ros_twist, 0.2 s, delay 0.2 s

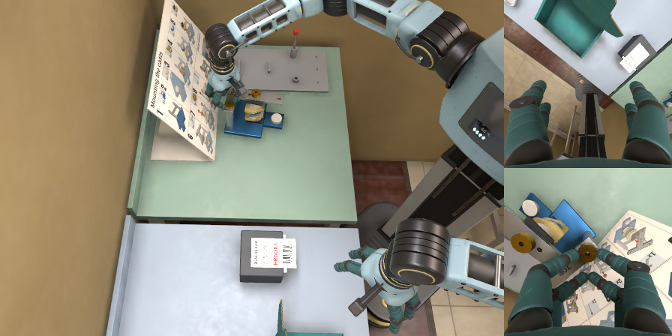R 370 -607 145, 0 1 -100, 100 -1 0, 23, tips 18 -19 131, 19 20 131, -19 7 127, -19 -7 127. L 519 32 386, 0 0 -100, 0 -100 0, 112, tips 19 66 131, 19 -66 131, -19 -66 131, -19 66 131. Camera 799 17 1139, -31 -35 -88, -78 63 2

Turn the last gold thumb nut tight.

right_twist: {linear: {x: 0.030, y: 0.011, z: 0.003}, angular: {x: 0.01, y: 0.03, z: 1.74}}
right_gripper: {position: 0.033}
right_thumb: {thumb_x: 0.000, thumb_y: 0.006, thumb_z: -0.001}
right_index: {index_x: 0.000, index_y: -0.009, index_z: 0.000}
right_middle: {middle_x: 0.000, middle_y: 0.021, middle_z: 0.006}
right_ring: {ring_x: 0.000, ring_y: -0.024, ring_z: 0.006}
left_twist: {linear: {x: 0.000, y: 0.000, z: 0.000}, angular: {x: 0.00, y: 0.00, z: 0.00}}
left_gripper: {position: 0.112}
left_thumb: {thumb_x: 0.000, thumb_y: 0.000, thumb_z: 0.000}
left_index: {index_x: 0.000, index_y: 0.000, index_z: 0.000}
left_middle: {middle_x: 0.000, middle_y: 0.000, middle_z: 0.000}
left_ring: {ring_x: 0.000, ring_y: 0.000, ring_z: 0.000}
